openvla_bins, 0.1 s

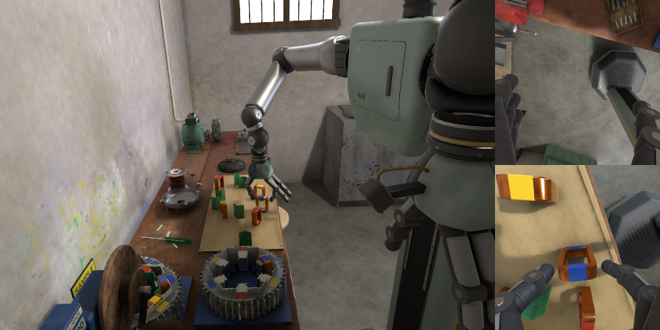R 56 121 1225, 7 92 38, 94 6 -34, 55, tips 0 -37 145, 23 102 129, 0 36 147, -23 102 129. L 197 121 339, 4 92 38, -16 -37 92, 126, tips 0 76 145, 23 -74 147, 0 -74 147, -23 -74 147. Base. Camera 649, -4 -92 -38

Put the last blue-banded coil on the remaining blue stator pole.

128 129 128 128 128 128 101 128 130 128 128 128 128 128 125 128 128 128 128 128 128 128 128 128 128 255 128 128 128 128 128 128 128 128 128 128 128 128 128 128 128
